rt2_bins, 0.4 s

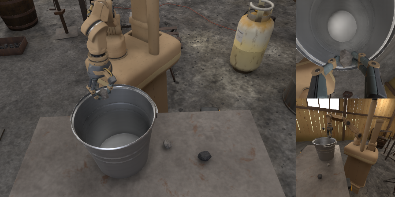R 356 270 1089, 9 -1 -100, 97 -20 9, 24, tips 0 -20 123, 10 19 123, -10 19 124. Camera 683 772 1642, -51 -47 -71, -65 76 -4

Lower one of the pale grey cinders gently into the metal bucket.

0 130 128 127 128 128 128 232 128 128 128 128 128 128 128 128 128
